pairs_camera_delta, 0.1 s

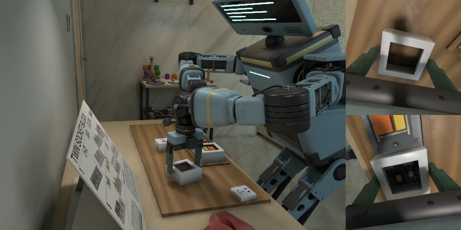R 93 84 1199, -4 96 28, -96 4 -27, 92. L 37 169 894, -3 96 28, 85 -12 52, 98. Base. Camera 460, 3 -96 -28

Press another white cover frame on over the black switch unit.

R: position x=+0 y=+0 z=+0 rotation rx=-0.2 ry=-0.1 rz=+0.0 grip=+3 | L: position x=+0 y=+9 z=+2 rotation rx=+0.0 ry=+0.0 rz=+0.1 | base forward=+0 left=+0 turn_left=+0.0
